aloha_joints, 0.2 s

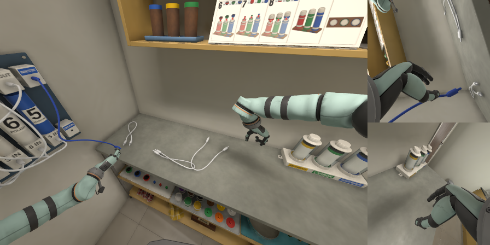R joints 102 45 -109 80 -124 115 -59, 528 -252 1094, 13 1 -99, -29 -96 -5, 32, tips 13 9 105, 13 70 105, 6 37 62. L joints -8 66 -26 102 -84 -37 103, 452 437 988, 86 43 -28, -51 74 -44, 26, tips 13 -20 104, 18 -58 105, 3 -59 105. Torso joints 363. Base. Head 8 36. Camera 94 14 1508, 79 11 -61, 14 -99 0
[-0.140, 1.144, -0.447, 1.787, -1.468, -0.645, 1.802, 0.32, 0.013, -0.020, 0.104, 0.018, -0.058, 0.105, 0.003, -0.059, 0.105, 1.789, 0.789, -1.911, 1.395, -2.160, 2.001, -1.037, 0.40, 0.013, 0.009, 0.105, 0.013, 0.070, 0.105, 0.006, 0.037, 0.062, 0.363, 0.000, 0.000, 0.000, 0.139, 0.627]

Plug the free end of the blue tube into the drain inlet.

[-0.054, 1.137, -0.486, 1.665, -1.547, -0.631, 1.924, 0.32, 0.013, -0.020, 0.104, 0.018, -0.059, 0.105, 0.003, -0.060, 0.105, 1.789, 0.791, -1.911, 1.398, -2.161, 2.001, -1.036, 0.41, 0.013, 0.008, 0.105, 0.013, 0.071, 0.105, 0.006, 0.037, 0.062, 0.363, 0.000, 0.000, 0.000, 0.139, 0.627]
